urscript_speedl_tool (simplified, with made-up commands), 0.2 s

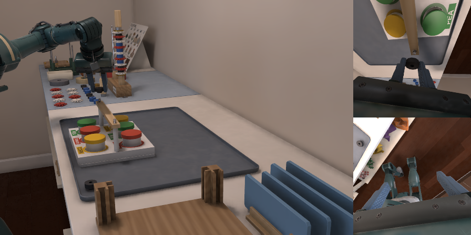R -419 152 698, 0 100 0, -27 0 -96, 110. L -256 286 1312, 0 91 40, -100 0 1, 29. Base. Camera 448, -1 29 96, 100 2 0

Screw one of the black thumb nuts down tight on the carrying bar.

right: speedl(in_tool([0.000, 0.000, 0.000, 0.00, 0.00, 0.00]), a=5)
right: rq_move(0)
left: speedl(in_tool([0.027, 0.011, 0.053, 0.00, 0.00, 0.00]), a=5)
left: rq_move(206)
set_base([0.000, 0.000, 0.00])
